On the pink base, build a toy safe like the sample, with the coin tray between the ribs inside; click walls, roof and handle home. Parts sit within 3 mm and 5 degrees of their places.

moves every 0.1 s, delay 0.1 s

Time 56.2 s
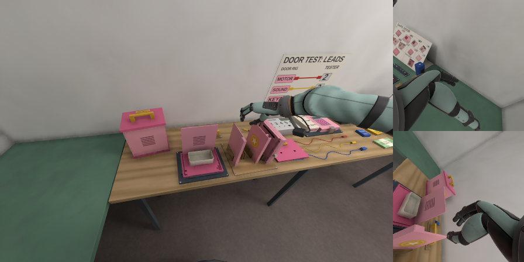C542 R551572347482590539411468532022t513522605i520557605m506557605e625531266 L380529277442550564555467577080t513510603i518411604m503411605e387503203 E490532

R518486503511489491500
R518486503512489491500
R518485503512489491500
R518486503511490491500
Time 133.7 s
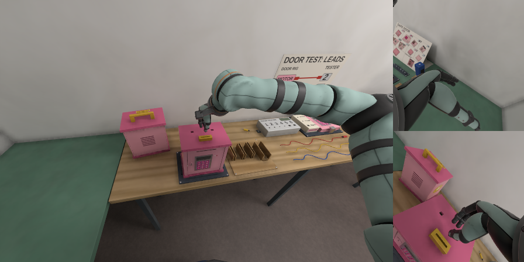C542 R510576340499600498471501596012t512527605i520552605m505552605e592536303 L380529277442550564555467577080t513510603i518411604m503411605e387503203 E490532

R500504500501508499500
R501506500501505500500
R501508499
R501508499
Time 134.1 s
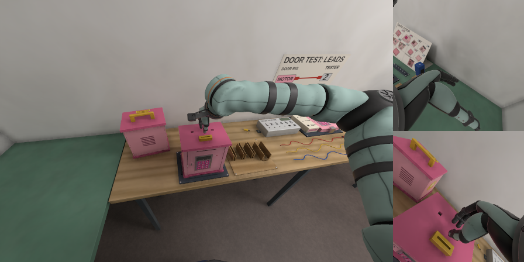C542 R510578341500600500482500598012t512527605i520552605m505552605e589535304 L380529277442550564555467577080t513510603i518411604m503411605e387503203 E490532

R501506499
R501503499
hold
hold
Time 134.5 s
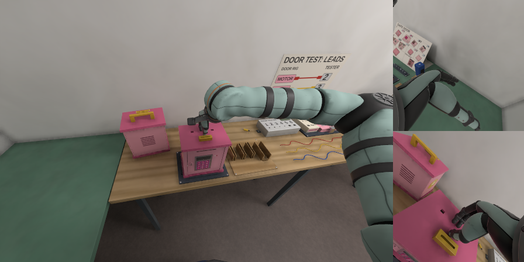C542 R510581340500600500481500598012t512527605i520552605m505552605e589536304 L380529277442550564555467577080t513510603i518411604m503411605e387503203 E490532

hold
R500500499
R500501499
R501501499
R501501499
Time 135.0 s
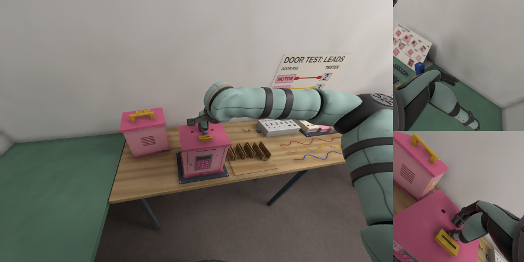C542 R510582340500600500481500598012t512527605i520552605m505552605e588537305 L380529277442550564555467577080t513510603i518411604m503411605e387503203 E490532

R501502499
R501504499
R501505499
R501507499
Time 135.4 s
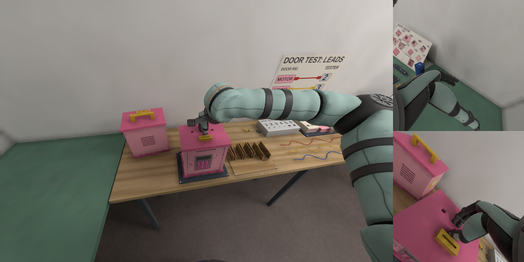C542 R510582341500600500481500598012t512527604i520552605m505553605e589537305 L380529277442550564555467577080t513510603i518411604m503411605e387503204 E490532

hold
Rt501498500
Rm501499500
hold
Rt501498501
R501508498
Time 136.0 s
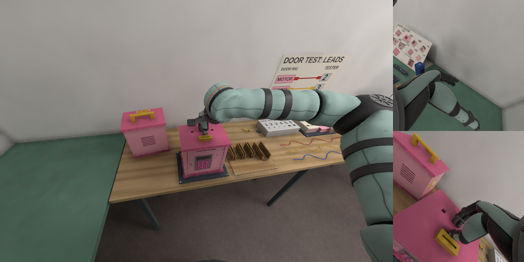C542 R510582341500600500481500598012t512527604i520551605m506552605e588537305 L380530277442550564555467577080t513510603i518411604m503411605e387503204 E490532

R501510498t501498501
R501511499i500501500
R501512499t501497501
Rt501496501m499500500
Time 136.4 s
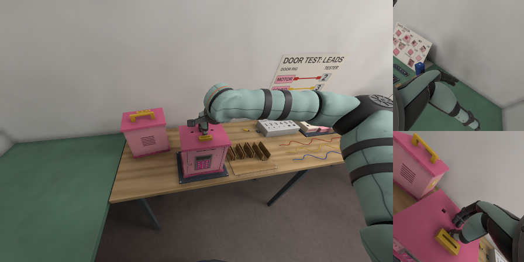C542 R509582341500600500481499598011t512528604i520552605m506552605e588538306 L380529278442550564555466577080t513510603i518411604m503411605e387503204 E490532

R501511499
R501508499i500501501
R501504500
R501500500t502495502m500500501
